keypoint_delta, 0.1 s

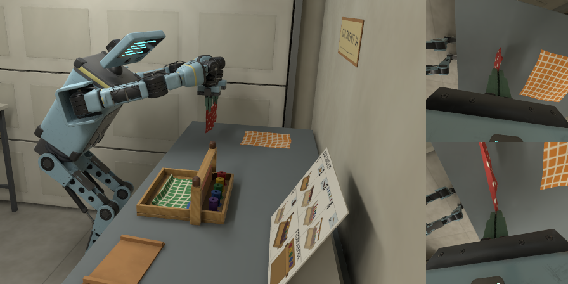R -8 492 1982, 0 100 1, 98 0 -18, 2. L 27 491 2154, -1 100 1, 98 1 -18, 2. Base. Camera 662, 1 32 95, 100 -3 0

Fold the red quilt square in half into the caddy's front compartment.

R500500500504501499495500501 L500500500496500501505500499 B500489500
